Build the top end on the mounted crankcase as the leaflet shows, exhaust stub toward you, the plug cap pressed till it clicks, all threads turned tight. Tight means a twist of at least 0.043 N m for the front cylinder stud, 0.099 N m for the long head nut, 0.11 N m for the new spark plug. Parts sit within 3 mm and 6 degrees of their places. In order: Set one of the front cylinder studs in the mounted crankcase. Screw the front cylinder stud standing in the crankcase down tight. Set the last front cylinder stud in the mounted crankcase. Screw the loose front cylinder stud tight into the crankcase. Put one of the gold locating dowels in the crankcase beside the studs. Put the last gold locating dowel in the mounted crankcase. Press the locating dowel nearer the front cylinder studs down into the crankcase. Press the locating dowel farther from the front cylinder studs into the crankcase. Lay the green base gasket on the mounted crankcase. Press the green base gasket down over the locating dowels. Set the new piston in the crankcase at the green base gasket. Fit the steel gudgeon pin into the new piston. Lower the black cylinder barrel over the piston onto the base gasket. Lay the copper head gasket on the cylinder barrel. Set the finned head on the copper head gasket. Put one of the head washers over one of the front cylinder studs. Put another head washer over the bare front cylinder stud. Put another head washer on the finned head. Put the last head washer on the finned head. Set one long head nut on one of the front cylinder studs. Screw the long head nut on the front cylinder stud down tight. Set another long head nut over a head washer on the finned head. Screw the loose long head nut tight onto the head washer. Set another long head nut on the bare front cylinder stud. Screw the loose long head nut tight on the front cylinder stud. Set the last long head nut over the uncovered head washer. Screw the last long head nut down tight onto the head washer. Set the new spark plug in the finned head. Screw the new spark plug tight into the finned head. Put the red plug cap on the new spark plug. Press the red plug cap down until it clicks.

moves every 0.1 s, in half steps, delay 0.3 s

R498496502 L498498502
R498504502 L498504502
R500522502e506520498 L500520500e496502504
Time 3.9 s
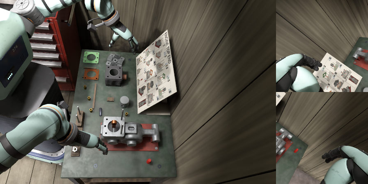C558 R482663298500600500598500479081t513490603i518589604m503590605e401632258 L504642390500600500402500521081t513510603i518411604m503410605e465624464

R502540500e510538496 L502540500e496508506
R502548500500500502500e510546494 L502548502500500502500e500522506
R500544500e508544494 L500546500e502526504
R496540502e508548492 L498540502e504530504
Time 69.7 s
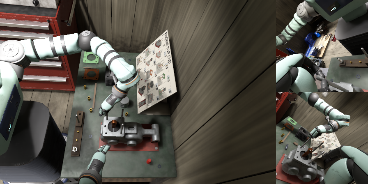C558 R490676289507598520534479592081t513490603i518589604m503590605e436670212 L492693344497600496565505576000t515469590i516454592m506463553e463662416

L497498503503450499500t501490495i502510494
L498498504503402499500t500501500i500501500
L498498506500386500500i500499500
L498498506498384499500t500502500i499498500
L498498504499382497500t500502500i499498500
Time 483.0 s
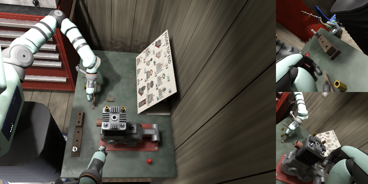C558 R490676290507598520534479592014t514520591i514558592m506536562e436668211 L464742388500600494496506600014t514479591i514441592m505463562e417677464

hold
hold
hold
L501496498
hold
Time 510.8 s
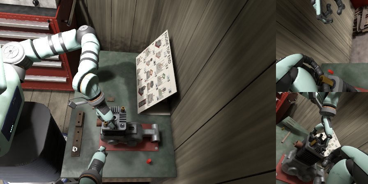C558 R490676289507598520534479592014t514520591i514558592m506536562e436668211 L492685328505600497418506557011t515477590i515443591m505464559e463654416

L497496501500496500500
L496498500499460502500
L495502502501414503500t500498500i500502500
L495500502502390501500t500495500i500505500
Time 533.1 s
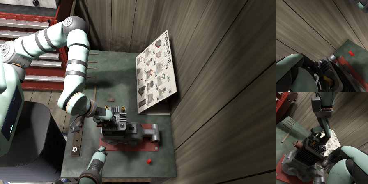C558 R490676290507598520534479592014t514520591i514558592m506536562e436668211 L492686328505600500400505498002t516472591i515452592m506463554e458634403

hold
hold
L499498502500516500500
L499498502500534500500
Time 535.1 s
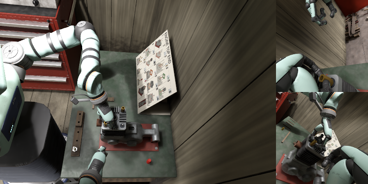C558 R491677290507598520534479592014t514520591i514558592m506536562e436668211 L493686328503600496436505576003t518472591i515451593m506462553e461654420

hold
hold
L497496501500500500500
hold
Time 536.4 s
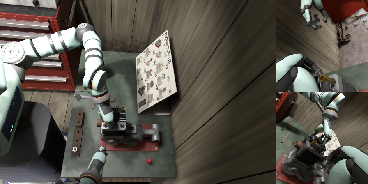C558 R490677289507598520534479592014t514520591i514558592m506536562e436668211 L493686328503600496444505583005t519473591i515450593m506462553e461656420

Lt497505500m500500505
Li499496499m500500506
Lt497501499m500500505
L497488507t498501499i500499499m499500504
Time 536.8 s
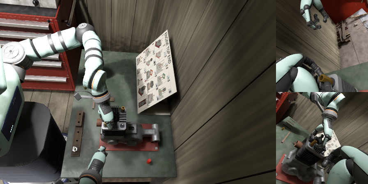C558 R490677290507598520534479592014t514520591i514558592m506536562e436668211 L493686328503600496445505583012t518478591i514444592m506463555e461656420

L497466518500502500500m499501504
L495452541t499501500i500499500
L494456580501502498500
L493468606
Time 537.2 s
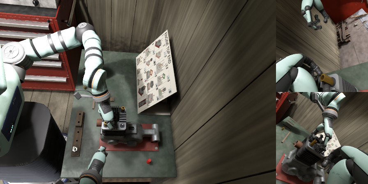C558 R490677289507598520534479592014t514520591i514558592m506536562e436668211 L493683330502600495445505583014t515479590i514442591m505463561e460654421

L494484615500502500500
L494500609
L493512591501502503500
L487526580501504503500
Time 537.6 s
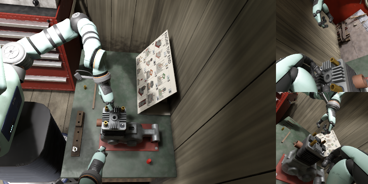C558 R490676290507598520534479592014t514520591i514558592m506536562e436668211 L492677350504600495446506584015t514480590i514441592m505464562e451653437

L475548578
L460568577500502500500
L451580568500502500500
L447586562502502501500
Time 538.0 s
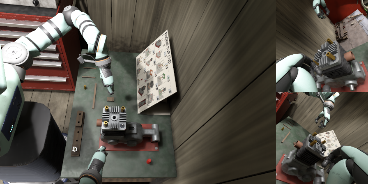C558 R491677290507598520534479592014t514520591i514558592m506536562e436668211 L489683369503600495448506585015t514480590i514441592m505464562e438658451

L447590558502504501500
L446590555
L446588555501502503500
L446586555501502503500
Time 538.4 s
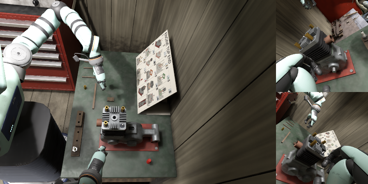C558 R490676290507598520534479592014t514520591i514558592m506536562e436668211 L478703383503600495450506586015t514480590i514441592m505464562e420662462

L445588557500504500500
L445588557
L448586556502502501500
L452580551502502501500
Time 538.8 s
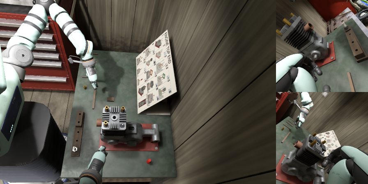C558 R490676290507598520534479592014t514520591i514558592m506536562e436668211 L466723395503600495451506587015t514480590i514441592m505464562e404658465

L463562541
L475540528502502501500
L486518513
L494502504
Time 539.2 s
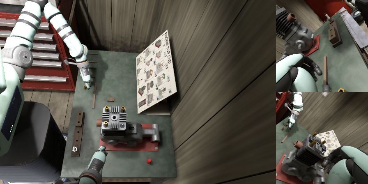C558 R490676290507598520534479592014t514520591i514558592m506536562e436668211 L456741406503600495452506588015t514480590i514441592m505464562e399656466

hold
hold
hold
hold
hold
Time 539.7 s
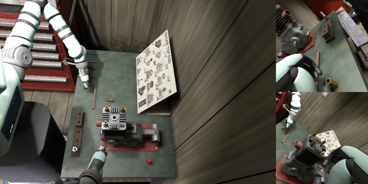C558 R490676290507598520534479592014t514520591i514558592m506536562e436668211 L455743408502600495453505588015t514480590i514441592m505464562e398656466

L499496497
hold
hold
L499510497501502498500
L499522497
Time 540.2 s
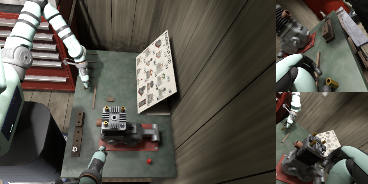C558 R490676290507598520534479592014t514520591i514558592m506536562e436668211 L455743408502600495453505588015t514480590i514441592m505464562e398656466

L498522499500502500500
L498516499
L496508498
hold
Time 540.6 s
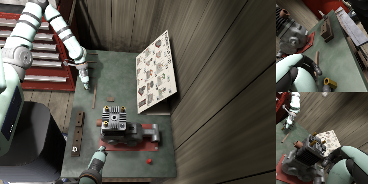C558 R490677290507598520534479592014t514520591i514558592m506536562e436668211 L455746407502600496454505589015t514480590i514441592m505464562e400660466

L497498501
Lt500497500i500503500
Lt500495500i500505500
hold
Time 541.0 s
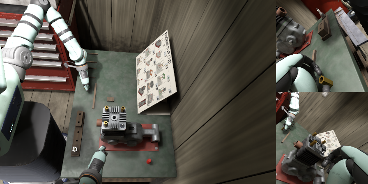C558 R490676290507598520534479592014t514520591i514558592m506536562e436668211 L455748407502600496454505589015t514480590i514441592m505464562e400661467

Li501505500
L498496499i501505500
Lt500499500i500505500
Lt500498500i500505500
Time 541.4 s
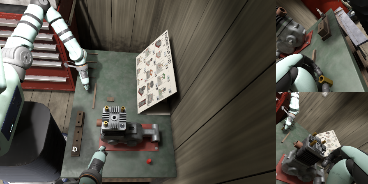C558 R490677290507598520534479592014t514520591i514558592m506536562e436668211 L455749407502600496454505589009t514476590i514445592m505464562e400661467

Lt500497500i500505500
Li501506499
Lt500500499i500502498
Lt501498498i501504497m500500498
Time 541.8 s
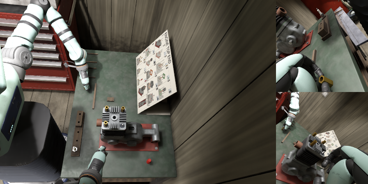C558 R490676290507598520534479592014t514520591i514558592m506536562e436668211 L455748407502600496454505589004t514474590i515450592m505464562e400661467

Lt501495497i501505496m500500497
hold
Lt501493498i501506498m500500497
hold
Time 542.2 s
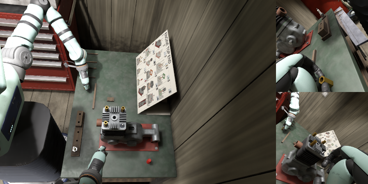C558 R490677290507598520534479592014t514520591i514558592m506536562e436668211 L455748407502600496454505589004t514474590i515452591m505464561e400661467

Lm500500497
Li501506497
L501492498
L508472491500496500500m501500497
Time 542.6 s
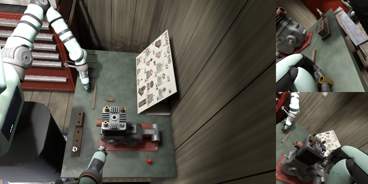C558 R490676290507598520534479592014t514520591i514558592m506536562e436668211 L455748407502600496454505589003t515474590i515452592m505464558e400661467

L519446482500494500500
L533428469500490500500
L547418457498486499500
L552416451498484499500m500499499
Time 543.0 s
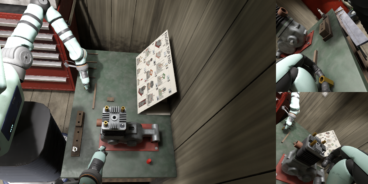C558 R490676290507598520534479592014t514520591i514558592m506536562e436668211 L457744406502600496453505588003t515473590i515452592m505464555e400659466

L554416451500482500500e541512496
L554416451500482500500e548512495
L552416451498484499500
L552416451498484499500
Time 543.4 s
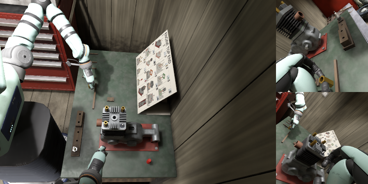C558 R490677290507598520534479592014t514520591i514558592m506536562e436668211 L467727397503600496444505583003t515473590i515452592m506463554e406659465

L553416453500482500500
L553416453500482500500
L551416452498484499500
L552416451499484497500
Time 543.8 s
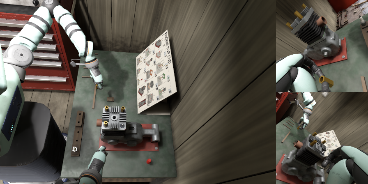C558 R490676290507598520534479592014t514520591i514558592m506536562e436668211 L480709386503600497434505575003t515473590i515452592m506463553e420662462

L552416451499484497500
L550420445498482499500
L545426437500482500500
L537436424501484498500
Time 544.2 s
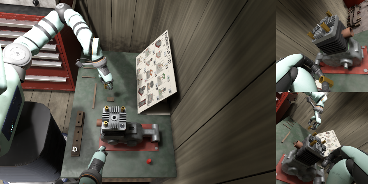C558 R490677290507598520534479592014t514520591i514558592m506536562e436668211 L492691375504600497425505566003t515473590i515452592m506463553e436660453

L530448411499484497500
L525466402499482497500
L523484397501482498500
L523504397499484497500
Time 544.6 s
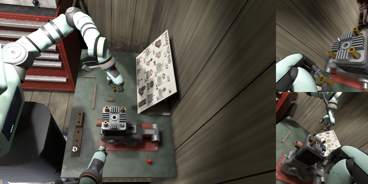C558 R490677290507598520534479592014t514520591i514558592m506536562e436668211 L502676360503600497417504556003t515473590i515452592m506463553e451652436

L522522403498484499500
L516536427498488499500
L509540454499492497500
L502528481
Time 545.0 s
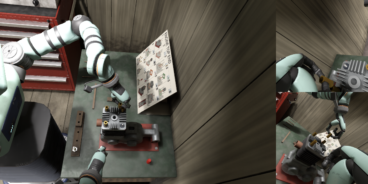C558 R490677289507598520534479592014t514520591i514558592m506536562e436668211 L507674337504600498410504544003t515473590i515452592m506463553e461647415

hold
L497500503
hold
hold
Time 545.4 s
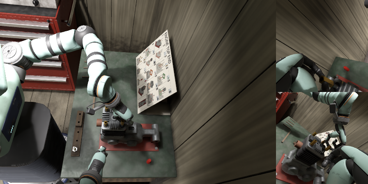C558 R490677289507598520534479592014t514520591i514558592m506536562e436668211 L510681328505600498408505539003t515473590i515452592m506463553e463649409

hold
hold
L498496506
hold
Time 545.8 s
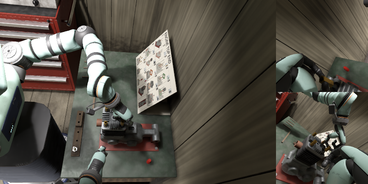C558 R490677289507598520534479592014t514520591i514558592m506536562e436668211 L510681328505600498408505539003t515473590i515452592m506463553e463650409

hold
L497498503
hold
hold
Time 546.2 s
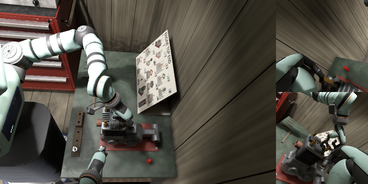C558 R490677289507598520534479592014t514520591i514558592m506536562e436668211 L510681329505600498408505539003t515473590i515452592m506463553e463650409

L499502502
L499508502501500498500
L499510502
L497508501
hold
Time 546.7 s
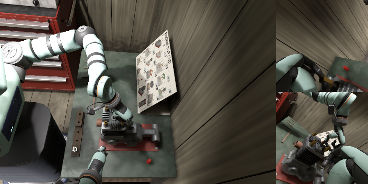C558 R490677289507598520534479592014t514520591i514558592m506536562e436668211 L510683329505600498408506539003t515473590i515452592m506463553e463650410

hold
hold
L497500501t500491496i502508495
L497502501500506500500i502509495
L497502503499542502500t501490495i502510494
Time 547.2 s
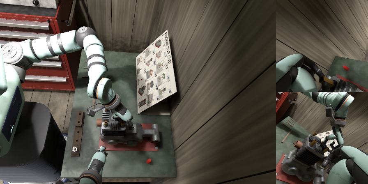C558 R490677289507598520534479592014t514520591i514558592m506536562e436668211 L510684328506600499408506539003t515473590i515452592m506463553e464651410

L497500503499578502500
L497500503499594502500
L497498503500598500500
L497498503498600499500
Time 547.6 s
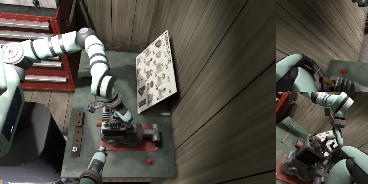C558 R491677289507598520534479592014t514520591i514558592m506536562e436668211 L510685328504600497424505565003t514473590i516452592m506463553e464657413

L497498503498600499500
L495498502500598500500
L495498502500598500500
L497496503498596499500
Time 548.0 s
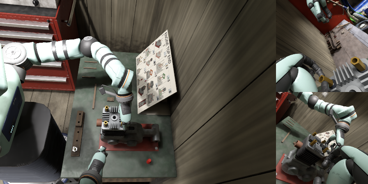C558 R490677289507598520534479592014t514520591i514558592m506536562e436668210 L510685328500600495488505599003t515472590i516451592m506463553e467667407

L496496505498586499500t501493497i501510495e494474367
L496498505501528498500t500497499i500505498
L496500505503458499500t500501500i500500499
L499498508503418499500t500501500i500498500
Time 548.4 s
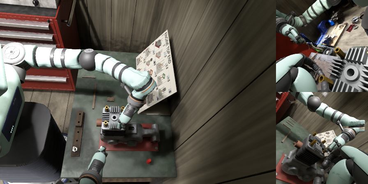C558 R490677289507598520534479592014t514520591i514558592m506536562e436668211 L510684327497600495556506583002t515472590i516451593m506463553e468664384

L499498508500398500500t500502500i500497500e495542596
L498498506498388499500t500503500i500498500e490526589
L498496504498384499500t500505500i501496499
L498496504498384499500i500495498m500501504
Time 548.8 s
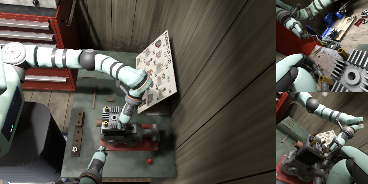C558 R490676290507598520534479592014t514520591i514558592m506536562e436668211 L509685328499600496510504599005t514473590i515448593m506463553e468671400

L497496503498386499500t500502500m500500505e492456523
L495498502498388499500i499498500
L495498502498388499500i499500500m499500505
L495496502498386499500t501497500i500504500m499500505
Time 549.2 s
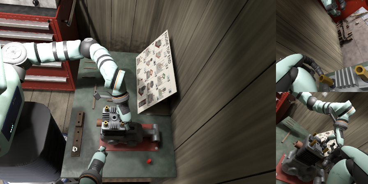C558 R490677290507598520534479592014t514520591i514558592m506536562e436668211 L510685329503600497430504571012t514478590i515443591m506463556e466665411

L496496500500386500500t500496501i500505500
L496496500500386500500i500505500m500500502
L495496502500386500500t500497500i500505500
L495496502502384501500i500505500
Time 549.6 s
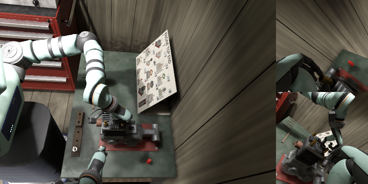C558 R490677290507598520534479592014t514520591i514558592m506536562e436668211 L509685329504600500400504494009t515476590i515446592m505463562e465648400

L495498502504386502500t500503500i500505500e452452359
L496494500501414498500i501505500e454470384
L498492499499500497500t501498499i500502499
L498496504499578502500t501493497i501505496m500500498
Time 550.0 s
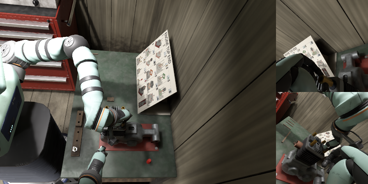C558 R490676289507598520534479592014t514520591i514558592m506536562e436668211 L509685329502600505440505420005t514475591i515451592m505463562e457634374

L498496506497608501500t502490496i502508494m500500497
L497496503498614499500t501491496e539556626
L497496501500614500500t501490496i502508496m500500497
L498496499499614502500m500500497
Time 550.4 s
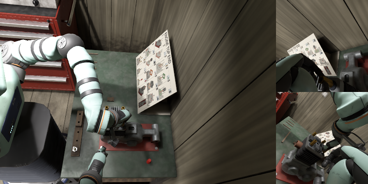C558 R490677290507598520534479592014t514520591i514558592m506536562e436668211 L509685329504600503416505446004t515474590i516452591m505463561e458633384

L498496499497614501500
L497496501498614499500t501492496i500509495m500500497
L497496501498614499500
L497496501499614502500
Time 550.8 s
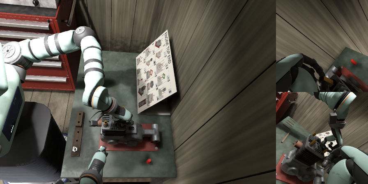C558 R491677290507598520534479592014t514520591i514558592m506536562e436668210 L510685329504600499404504529002t514472590i518452592m505463557e464649408

L497496501499614502500m500500498
L497496501497614501500
L497498503497614501500
L495498502497612501500m500499499
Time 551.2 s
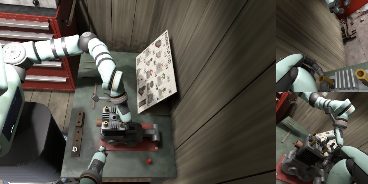C558 R490677289507598520534479592014t514520591i514558592m506536562e436668210 L510685328502600497459504591002t514472590i517451592m505463555e466664411

L495496502499602502500
L495496502499592502500t502494497i501511494m500499499e494466362
L495498502500542500500t501497499i500505498e495494421
L496498505500470500500t500501500i500500499m500501501
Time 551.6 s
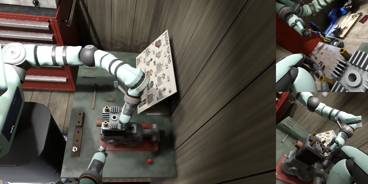C558 R490677289507598520534479592014t514520591i514558592m506536562e436668211 L510685328498600496540505592002t514471590i516450593m505463553e468665393

L497498507500424500500i500498500m500501501
L499498508500402500500t500501500i500498500e496546594
L498498506500390500500t500503500i500498500e491532587
L497496503498384499500t500504500i500498499
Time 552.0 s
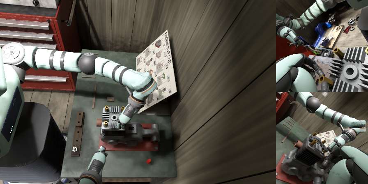C558 R490677290507598520534479592014t514520591i514558592m506536562e436668211 L509685328498600496533505594004t514472590i516449593m505463554e468669394

L497498501498384499500t500504500i499495498m500500503
L497498503498386499500m500500505
L495496502498388499500t500502501i498497499m500501506e496448498
L495496502498388499500i499500500m500500505
